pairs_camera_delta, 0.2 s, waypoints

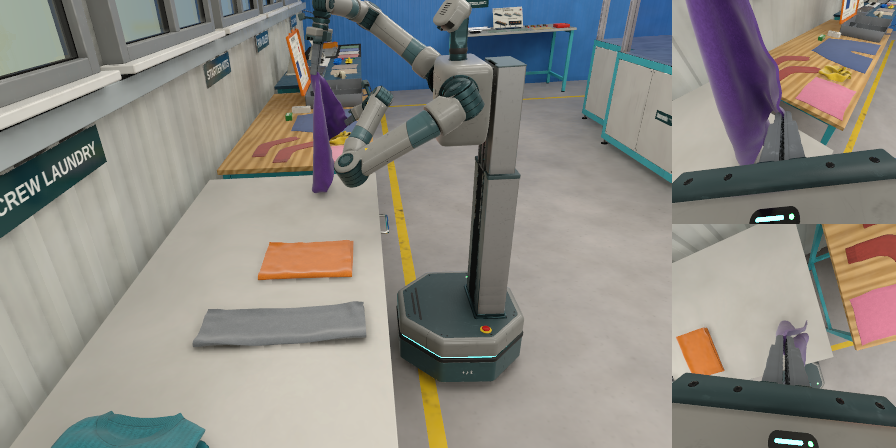R -87 -616 1918, -15 89 43, 48 -31 82, 5. L 54 -431 1994, -45 15 88, 77 -44 47, 3. Base. Camera 1632, -6 -89 -46

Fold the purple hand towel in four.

R: position x=-23 y=+3 z=-3 rotation rx=+0.8 ry=-3.3 rz=-1.3 grip=-5 | L: position x=+5 y=-19 z=-18 rotation rx=-4.5 ry=-3.1 rz=-8.6 grip=-2 | base forward=+0 left=+0 turn_left=+0.0
